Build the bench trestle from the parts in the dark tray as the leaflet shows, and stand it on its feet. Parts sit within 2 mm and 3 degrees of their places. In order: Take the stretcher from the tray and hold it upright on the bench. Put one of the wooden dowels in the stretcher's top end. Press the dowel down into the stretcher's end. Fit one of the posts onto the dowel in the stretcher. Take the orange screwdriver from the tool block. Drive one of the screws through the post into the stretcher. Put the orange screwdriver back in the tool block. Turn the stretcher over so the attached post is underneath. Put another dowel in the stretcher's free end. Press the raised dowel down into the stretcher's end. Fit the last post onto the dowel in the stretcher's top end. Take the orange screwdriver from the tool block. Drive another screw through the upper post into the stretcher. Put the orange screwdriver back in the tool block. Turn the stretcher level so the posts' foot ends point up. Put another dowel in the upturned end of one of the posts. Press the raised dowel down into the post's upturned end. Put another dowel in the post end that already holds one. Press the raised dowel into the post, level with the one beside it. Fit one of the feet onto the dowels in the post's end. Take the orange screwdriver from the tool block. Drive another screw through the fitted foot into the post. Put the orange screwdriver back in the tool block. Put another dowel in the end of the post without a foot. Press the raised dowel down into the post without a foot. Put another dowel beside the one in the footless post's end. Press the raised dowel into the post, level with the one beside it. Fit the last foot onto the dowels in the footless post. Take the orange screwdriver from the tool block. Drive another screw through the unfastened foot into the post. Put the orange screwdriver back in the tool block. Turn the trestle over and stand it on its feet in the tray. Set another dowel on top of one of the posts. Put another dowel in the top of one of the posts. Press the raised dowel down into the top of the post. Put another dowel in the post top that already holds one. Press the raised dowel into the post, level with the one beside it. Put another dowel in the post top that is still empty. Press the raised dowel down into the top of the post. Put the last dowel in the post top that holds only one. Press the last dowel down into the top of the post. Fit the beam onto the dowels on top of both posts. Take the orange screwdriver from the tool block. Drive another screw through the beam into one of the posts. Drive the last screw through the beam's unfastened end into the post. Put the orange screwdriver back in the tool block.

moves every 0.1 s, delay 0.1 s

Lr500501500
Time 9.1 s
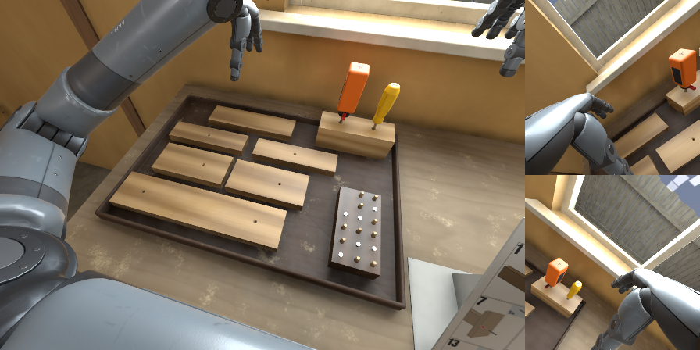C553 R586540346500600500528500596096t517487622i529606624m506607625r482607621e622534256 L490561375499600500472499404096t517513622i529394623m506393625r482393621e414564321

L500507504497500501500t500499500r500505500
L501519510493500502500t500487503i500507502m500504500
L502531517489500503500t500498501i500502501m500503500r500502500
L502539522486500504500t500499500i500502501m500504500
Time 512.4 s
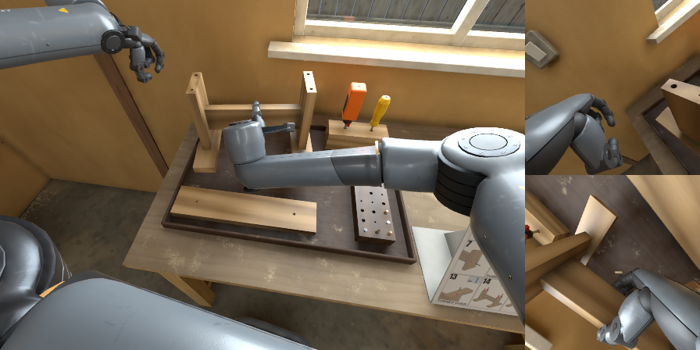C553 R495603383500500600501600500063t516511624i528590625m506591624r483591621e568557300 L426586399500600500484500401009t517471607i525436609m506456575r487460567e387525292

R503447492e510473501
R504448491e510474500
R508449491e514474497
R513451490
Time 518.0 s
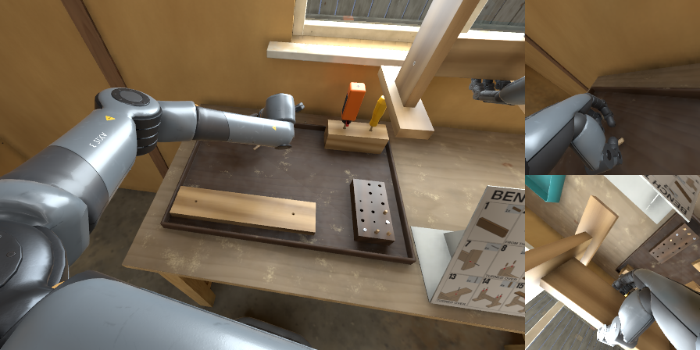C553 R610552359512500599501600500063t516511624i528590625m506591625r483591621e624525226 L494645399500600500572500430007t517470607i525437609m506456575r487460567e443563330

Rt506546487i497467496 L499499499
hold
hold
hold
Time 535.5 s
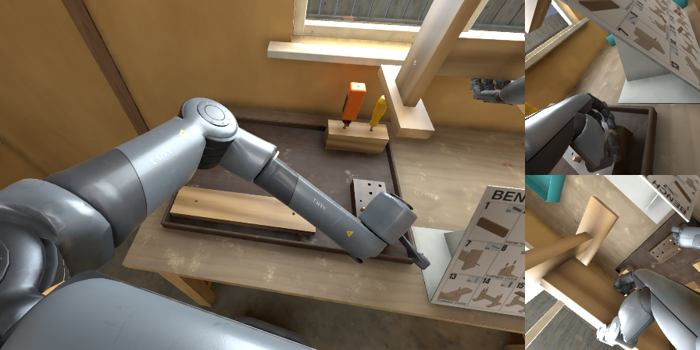C553 R610552359512500599501600500063t517511624i528591625m506591625r483591621e624525226 L578643316500600500420500440000t517466608i525443609m506456575r487460566e475565325

Lt500502500i500501500
Lt501499498i500502498m500500499r500500499
Lt501496498i500504497m500500497r500500497
Lt501494497i500505497
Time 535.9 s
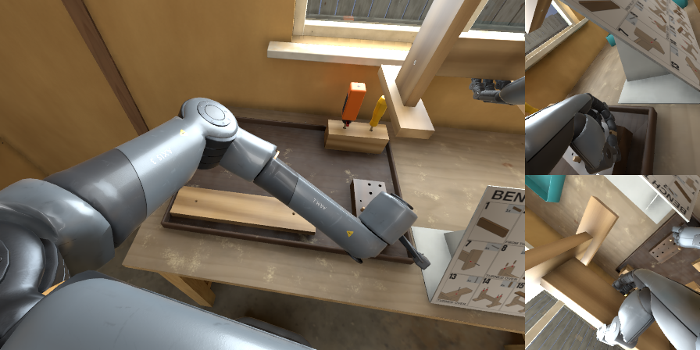C553 R610552359512500599501600500063t517511624i528591625m506591625r483591621e624525226 L578643316500600500420500440000t517466607i525446609m506456574r487460566e475565325

Lm500500497r500500497
Lt501495498i500506497m500500497r500500497
Lm500500497r500500497
Lm500500497r500500497
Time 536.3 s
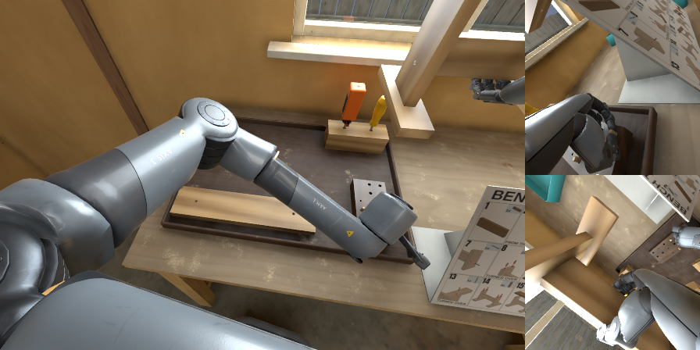C553 R610552359512500599501600500063t517511624i528591625m506591625r483591621e624525226 L578643316500600500420500440000t517465607i525446608m506456570r487459562e475565325

Lm500500497r500500497
hold
Lm500500497r500499498
hold
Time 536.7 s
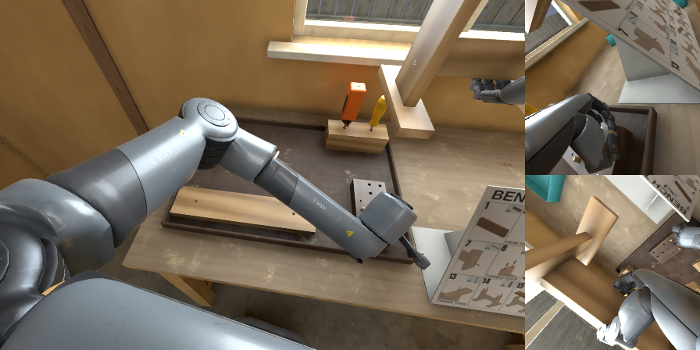C553 R610552359512500599501600500063t517511624i528591625m506591625r483591621e624525226 L578643316500600500420500440000t517465607i525446608m506456567r487459559e475565325

hold
Lm500499498r500499499
hold
hold
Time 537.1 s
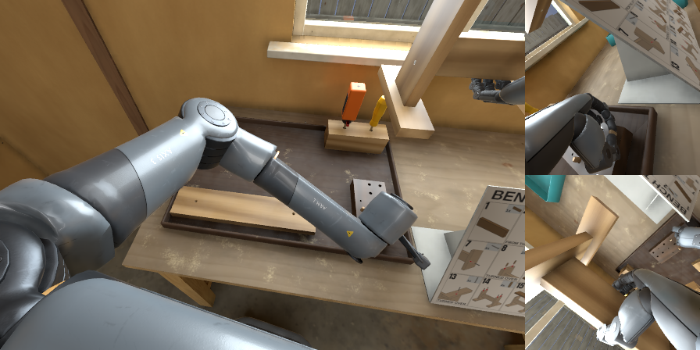C553 R610552359512500599501600500063t517511624i528591625m506591625r483591621e624525226 L578643316500600500420500440000t517465607i525446608m506455564r487458557e475565325

hold
hold
hold
L498497499
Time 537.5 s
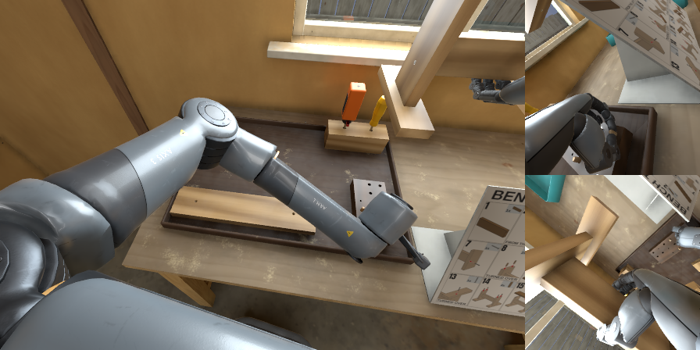C553 R610552359512500599501600500063t517511624i528591625m506591625r483591621e624525226 L578643316500600500420500440000t517465607i525446608m506455563r486458557e475565325

L498494499
L499490499
L499486498e500490503
L499483498e498488504
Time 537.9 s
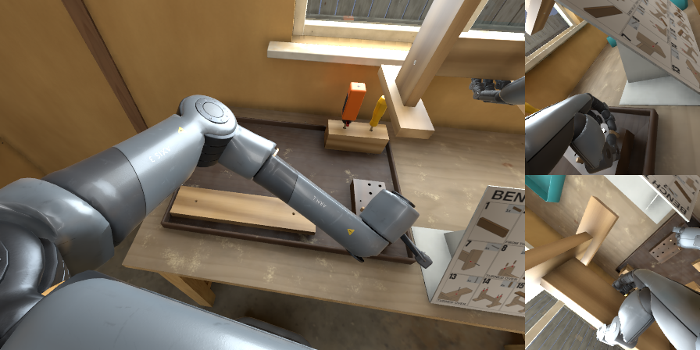C553 R610552359512500599501600500063t517511624i528591625m506591625r483591621e624525226 L578641316500600500420500440000t517465607i525446609m506455563r486458557e475564325

L499481499e497488504
L499480499e499489503
L497480500e496488504
L486484509e487489507
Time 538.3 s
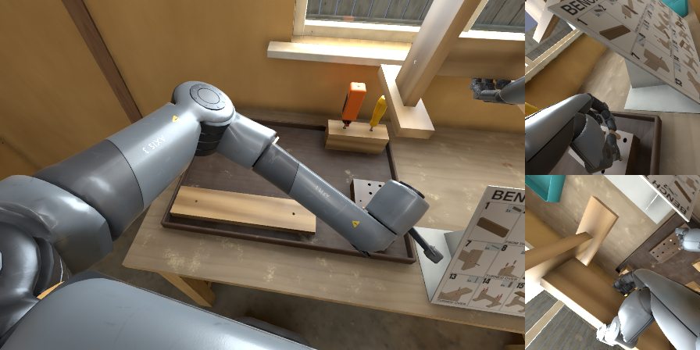C553 R610551359512500599501600500063t517511624i528591625m506591625r483591621e624525226 L578634316500600500420500440000t517465607i525446608m506455563r486458557e474559327

L474488519500498500500e474490510
L463489528500497500500e462490511
L455488534500497500500e453485511
L452487536500497500500e451484508
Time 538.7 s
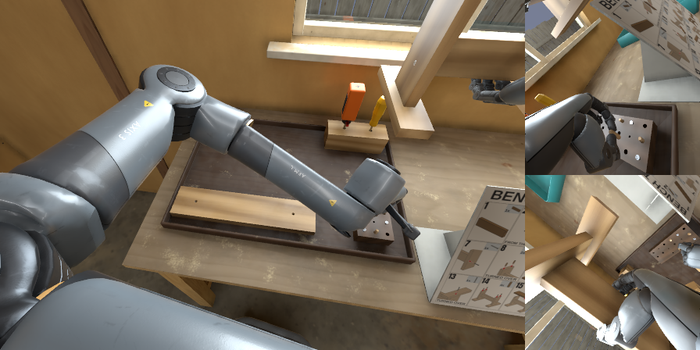C553 R610552359512500599501600500063t517511624i528591625m506591625r483591621e624525226 L565628325500600500422500437000t517465607i525446608m506455563r486458557e463555331

L453487535500496500500e453483504
Re500497499 L454486535500496500500e454483500
L453486535500496500500e454483496
L453487535500496500500e456484493
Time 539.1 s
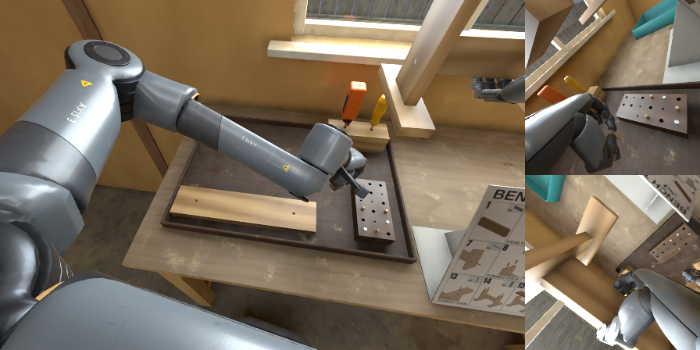C553 R610551359512500599501600500063t517511624i528591625m506591625r483591621e624525226 L545622341501600500426500433000t517465607i525446608m506455563r486458557e442548333

L452488535500497501500e459484490
L453487536500497501500e462482488
L453486535500496500500e466481486
L452485533500496500500
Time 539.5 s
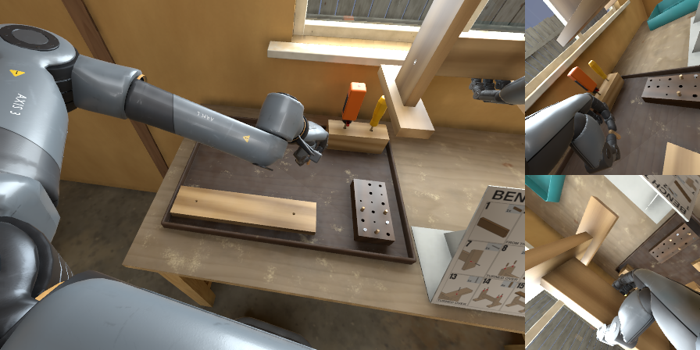C553 R610551359512500599501600500063t517511624i528591625m506591625r483591621e624524226 L525617357500600500429500429000t517465607i525446608m506455563r486458557e424540328

L451485531500496500500
L450485530500496500500
L449484529500496500500
L449483527500495500500e477482479
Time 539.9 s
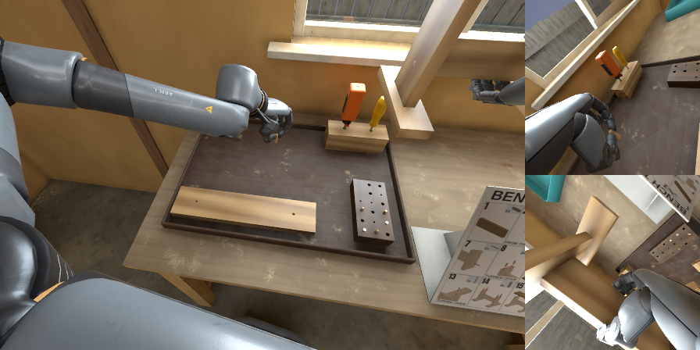C553 R610552359512500599501600500063t517511624i528591625m506591625r483591621e624525226 L504611371501600500434500425000t517465607i525446608m506455563r486458557e410534321

R496496498 L448482526501495501500
R485496500500499501500 L447482524501495501500
R470496502 L446482522500495500500
R457496505501498500500 L445482520500495500500
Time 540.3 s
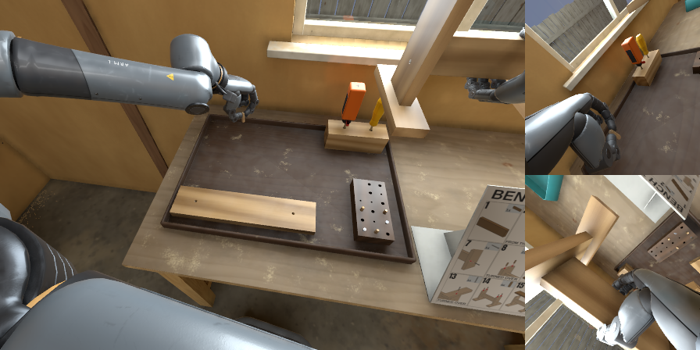C553 R607551359512500599501600500063t517511624i528591625m506591625r483591621e624524227 L485604381500600500439500421000t517465607i525446608m506455563r486458557e400527311

R449496506501497500500 L445481519500495500500
R446496507500497500500 L445480518500495500500
R447497506500497500500 L445480518500495500500
R447497506500497500500 L445480517500495501500
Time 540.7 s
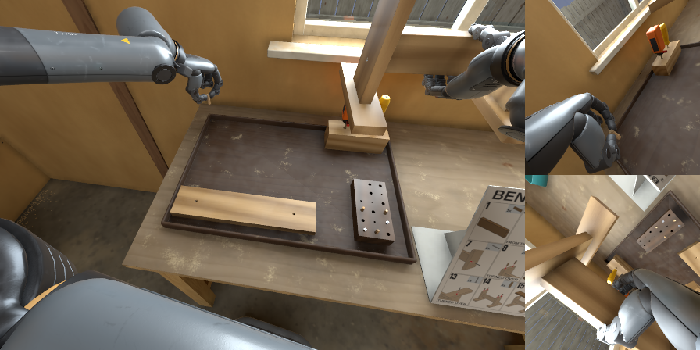C553 R588551362508500600501600500063t517511624i528591625m506591625r483591621e624527238 L462597390501600500445501417000t517465607i525446608m506455563r486458557e393524302

R452497505500497500500e493503534 L450482515500495501500
R469496502e494499521 L468488509
Re498498506 L488495502500499500500
R501497498
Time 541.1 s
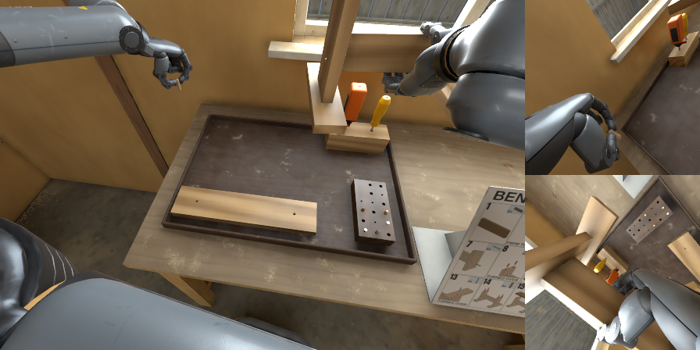C553 R568551364505500600502600500063t517511624i528591625m506591625r483591621e622528251 L442590397500600500450500413000t517465607i525446608m506455563r486458557e391523297

hold
hold
hold
hold
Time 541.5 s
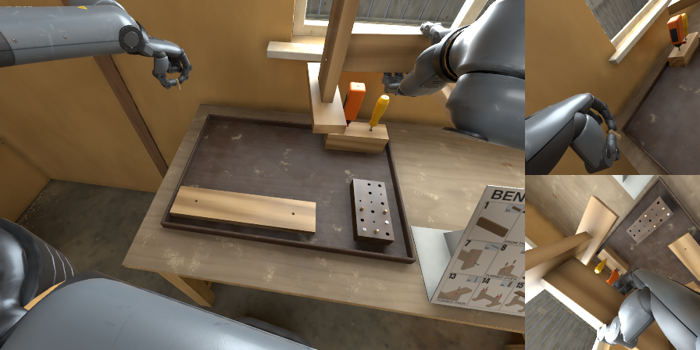C553 R569551364505500600501600500063t517511624i528591625m506591625r483591621e621528252 L442590397500600500450500413000t517465607i525446608m506455563r486458557e390523297

L498500499
Ri497465495r501491500
hold
L500499498
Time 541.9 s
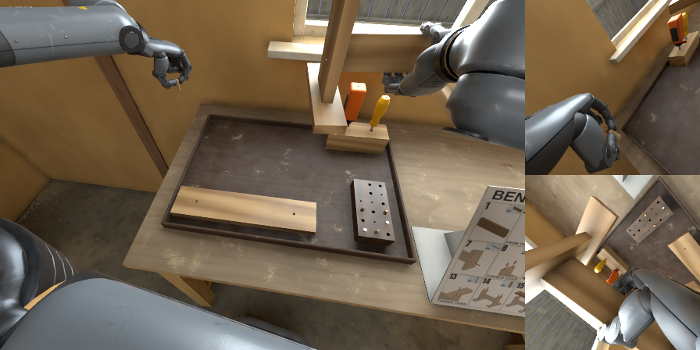C553 R569551364504500600502600500063t517511624i528591625m506591625r483591621e622528251 L442590397500600500450500413000t517465607i525446608m506455563r486458557e390523297

hold
hold
R477497502500499501500 L476491506500498500500
R456498505500498501500 L456484513500496500500
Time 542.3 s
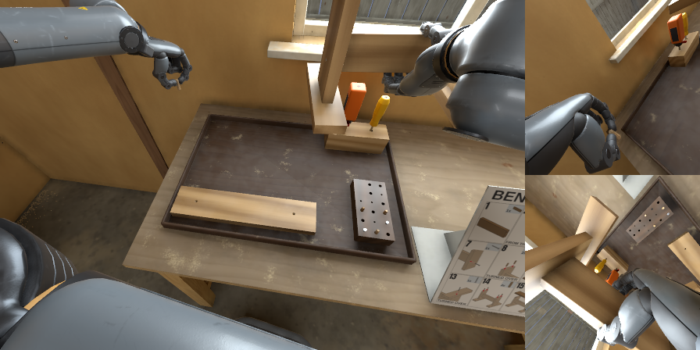C553 R569551364504500600502600500063t517511624i528591625m506591625r483591621e622528251 L442590397500600500450500413000t517465607i525446608m506455563r486458557e390523297

R444500507501497500500 L456485513500496499500
R443501508 L467490509500497499500
R446503508500499500500 L483494504
R449504507500498501500e470501539
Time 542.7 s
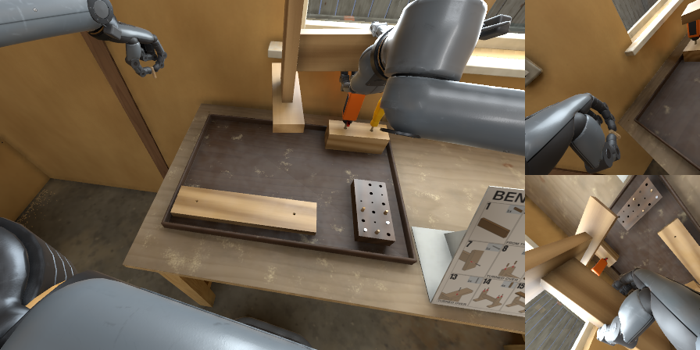C553 R545553368502500600502600500063t517511624i528591625m506591625r483591621e615531268 L425585402501600500455501411000t517465607i525446608m506455563r486458557e390523295

R452505506e468501536 L502497498500500501500e502496500
R451506507e465502534
R449509508 L500498498
R449511509 L498501498
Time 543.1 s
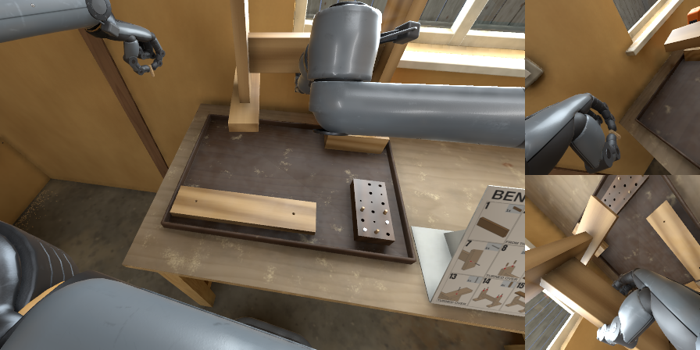C553 R523556372501500600501600500063t517511624i528591625m506591625r483591621e600532285 L425584402500600500455500411000t517465607i525446608m506455563r486458557e390522296

R452515509
R457521509
R464528508
R472533508
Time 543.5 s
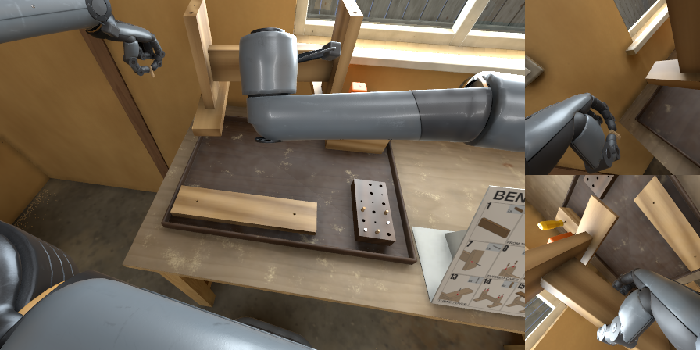C553 R504565377501500600501600500063t516511624i528591625m506591625r483591621e583535296 L425585402500600500455500411000t517465607i525446608m506455563r486458557e390522296

R480539508
R487542507
R494545506
R498545506
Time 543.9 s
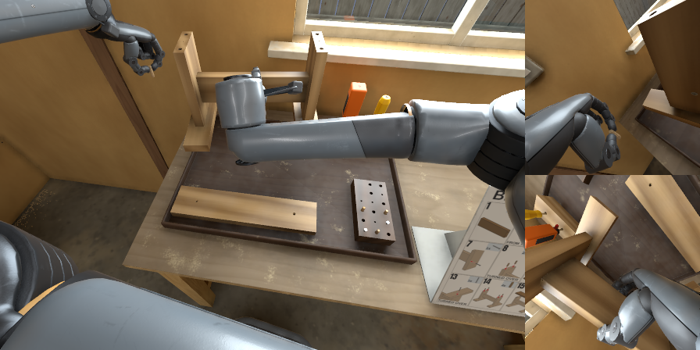C553 R495581381500499600501600501063t516511624i528591625m506591625r483591621e572544300 L425585402500600500455500411000t517465607i525446608m506455563r486458557e390522296

R501545505
R501546505
R501547505
R500544504
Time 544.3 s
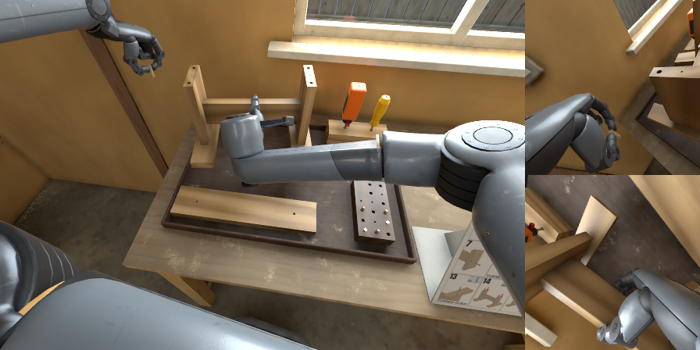C553 R494604384500499600501600501063t516511624i528591625m506591625r483591621e567555300 L425584402500600500455500411000t517465607i525446608m506455563r486458557e390522296

R501536502
R502528500
R502519498
R502512497
